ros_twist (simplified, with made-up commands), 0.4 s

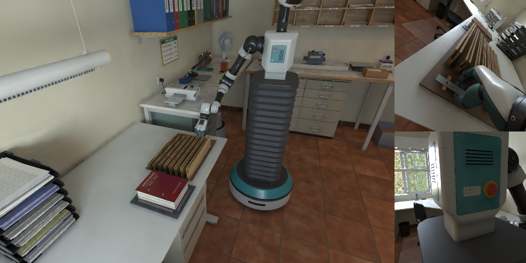R 368 -431 23, 3 -1 -100, 100 -5 3, 16, tips 15 32 124, 24 63 125, 7 64 125, -9 42 56, -21 38 53. Base. Camera 1620 -15 864, -81 -30 -51, -32 95 -4

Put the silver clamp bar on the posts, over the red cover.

twist: {linear: {x: 0.000, y: 0.000, z: 0.010}, angular: {x: 0.01, y: 0.00, z: 0.00}}
gripper: {position: 0.001}
thumb: {thumb_x: 0.000, thumb_y: 0.003, thumb_z: -0.002}
index: {index_x: 0.000, index_y: 0.000, index_z: 0.000}
middle: {middle_x: 0.000, middle_y: 0.000, middle_z: 0.000}
ring: {ring_x: 0.000, ring_y: 0.000, ring_z: 0.000}
little: {little_x: 0.000, little_y: 0.000, little_z: 0.000}
cmd_vel: {linear: {x: 0.000, y: 0.000}, angular: {z: 0.000}}
